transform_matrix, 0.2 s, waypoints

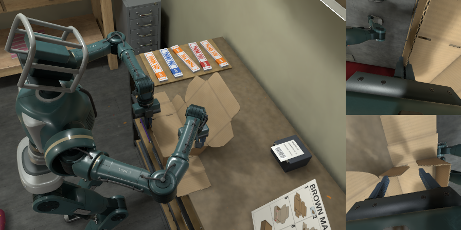R 494 -211 910, 2 1 -100, -100 1 -2, 80. L 375 -17 861, 0 -24 -97, 100 -1 1, 2. Base. Camera 89 -892 2039, 27 58 -77, 93 -36 5
right matrix: -0.007 -1.000 0.018 0.494 -1.000 0.007 0.007 -0.211 -0.007 -0.018 -1.000 0.910; gripper: 0.080
left matrix: 0.010 1.000 0.005 0.375 0.970 -0.008 -0.242 -0.017 -0.242 0.007 -0.970 0.861; gripper: 0.002
base: 0.000 0.000 0.000

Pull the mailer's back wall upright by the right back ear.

right matrix: -0.015 -1.000 0.017 0.456 -1.000 0.015 0.008 -0.212 -0.009 -0.017 -1.000 0.900; gripper: 0.074
left matrix: 0.001 1.000 -0.001 0.376 0.970 -0.001 -0.244 -0.017 -0.244 -0.001 -0.970 0.857; gripper: 0.000
base: 0.000 -0.001 0.000
